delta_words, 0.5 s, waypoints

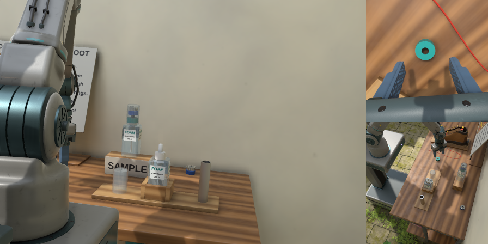R -322 322 1026, 1 100 -1, -66 1 75, 62. Base. Camera 396, 1 17 99, 100 -8 0

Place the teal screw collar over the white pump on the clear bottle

R left 1 down 58 near 7 tipaway 0 close 7 B500500500
